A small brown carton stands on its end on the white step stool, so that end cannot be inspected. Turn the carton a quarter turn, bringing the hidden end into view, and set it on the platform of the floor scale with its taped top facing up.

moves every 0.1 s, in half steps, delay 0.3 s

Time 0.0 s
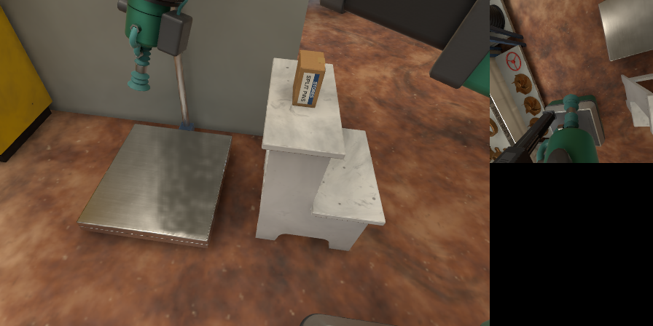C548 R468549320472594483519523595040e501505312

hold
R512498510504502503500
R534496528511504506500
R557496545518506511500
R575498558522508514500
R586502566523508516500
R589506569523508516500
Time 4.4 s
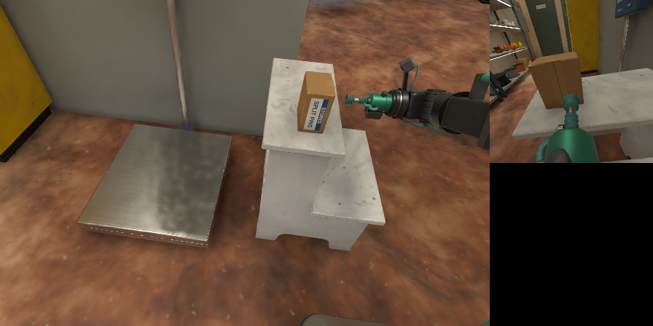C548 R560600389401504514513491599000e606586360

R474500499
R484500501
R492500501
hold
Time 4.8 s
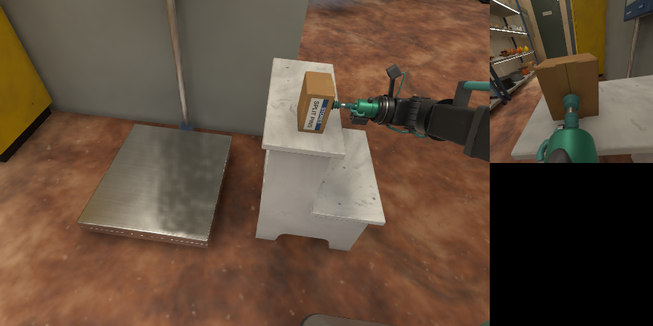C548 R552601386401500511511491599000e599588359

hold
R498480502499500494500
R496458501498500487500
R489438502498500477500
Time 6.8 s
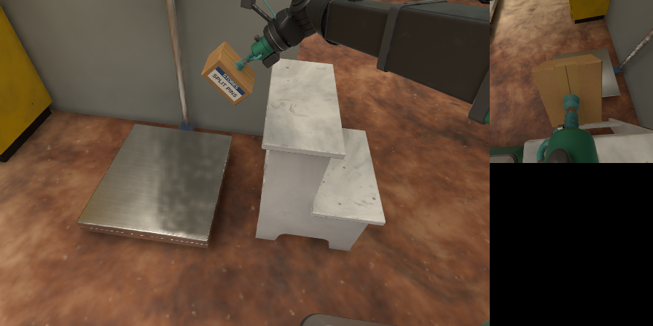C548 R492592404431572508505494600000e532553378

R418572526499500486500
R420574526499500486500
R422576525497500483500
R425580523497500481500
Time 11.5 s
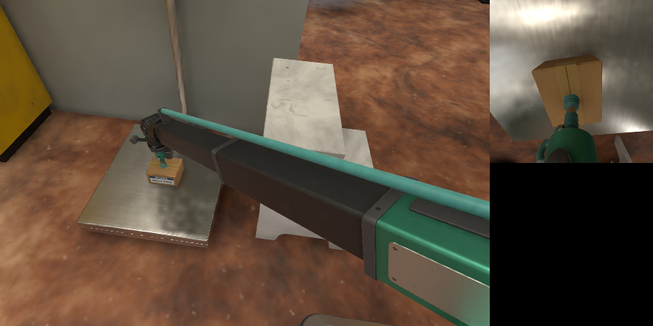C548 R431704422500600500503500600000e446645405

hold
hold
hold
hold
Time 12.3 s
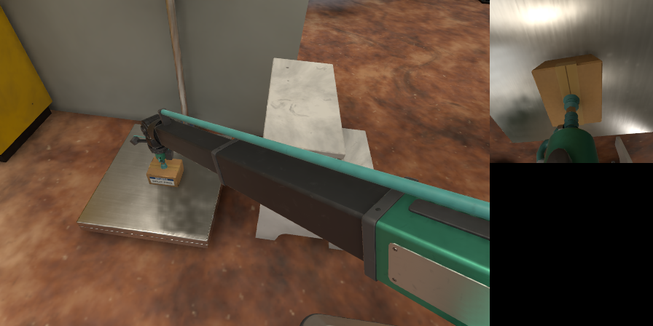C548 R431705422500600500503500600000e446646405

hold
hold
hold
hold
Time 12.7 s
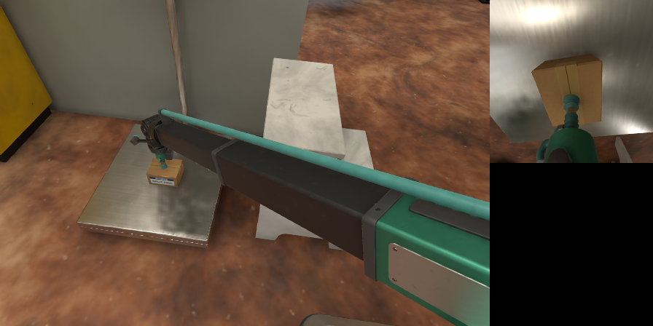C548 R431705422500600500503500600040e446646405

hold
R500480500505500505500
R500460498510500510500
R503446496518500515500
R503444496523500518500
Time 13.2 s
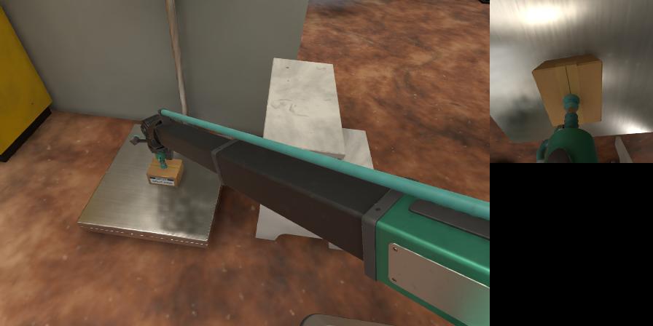C548 R431704422500600500503500600040e446645404

R505442495525500521500
R505442493526500523500
R508446491526500523500
R508448489527500521500
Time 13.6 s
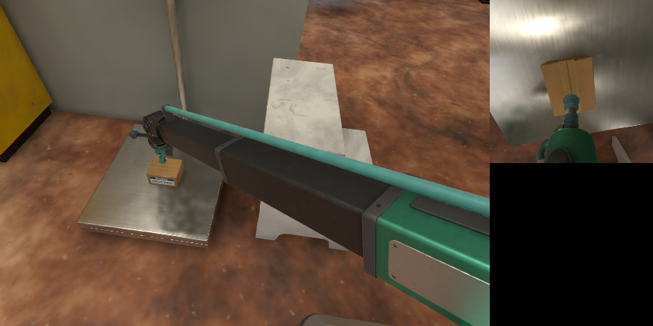C548 R432693421488598514503486599040e453634396

R510450490525500519500
R510454490521500518500
R510458490518500515500
R508468489512500512500
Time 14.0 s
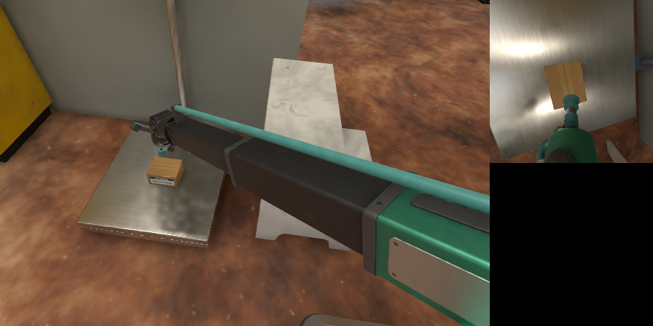C548 R433683420474592530506471595040e460629388

R505482493507500507500
hold
hold
hold
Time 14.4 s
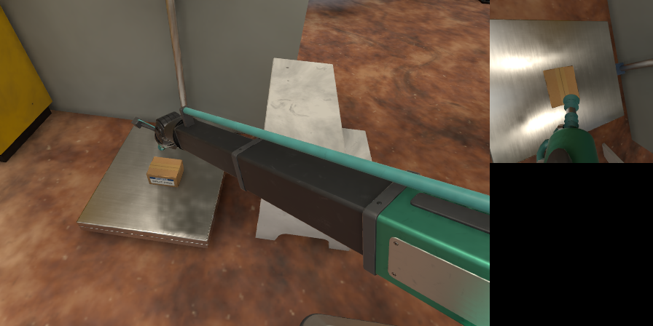C548 R435674417464584541510460591040e467624380

hold
hold
hold
hold
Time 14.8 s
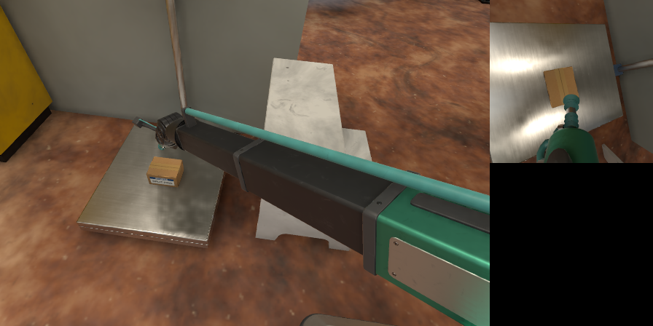C548 R435673417463583542511459590040e468624379

hold
hold
hold
hold
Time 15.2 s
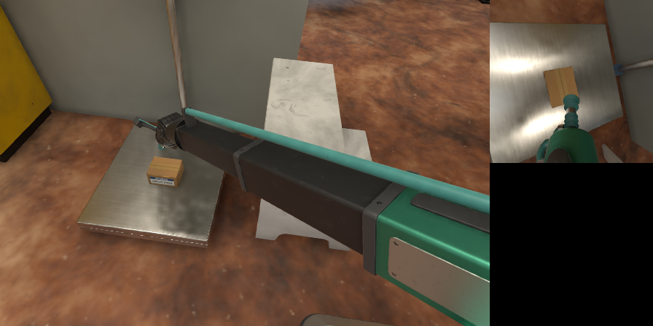C548 R435673417463583542511459590040e468624379

done
